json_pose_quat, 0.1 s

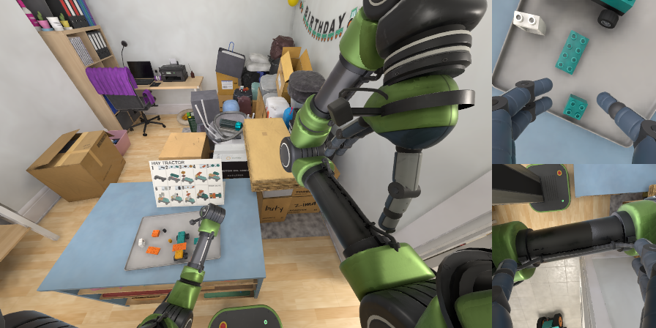R 276 -199 1501, 0 0 -100, 100 0 0, 126, tips 0 -75 146, 12 74 147, -12 74 147. L 509 168 864, -9 18 -98, 91 41 -1, 49, tips 0 35 146, 12 -32 147, -12 -32 147. Base. Camera 116 -7 1703, 71 -6 -70, -8 -100 0
{"right": {"position": [0.276, -0.199, 1.501], "rotation": [0.001, -0.707, -0.707, 0.001], "gripper": 0.126, "thumb": [0.000, -0.075, 0.146], "index": [0.012, 0.074, 0.147], "middle": [-0.012, 0.074, 0.147]}, "left": {"position": [0.509, 0.168, 0.864], "rotation": [0.088, -0.540, -0.836, -0.053], "gripper": 0.049, "thumb": [0.000, 0.035, 0.146], "index": [0.012, -0.032, 0.147], "middle": [-0.012, -0.032, 0.147]}, "base": [0.000, 0.000, 0.000]}

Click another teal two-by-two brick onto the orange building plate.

{"left": {"position": [0.526, 0.139, 0.848], "rotation": [0.090, -0.650, -0.751, -0.074], "gripper": 0.042, "thumb": [0.000, 0.030, 0.146], "index": [0.012, -0.028, 0.147], "middle": [-0.012, -0.028, 0.147]}}
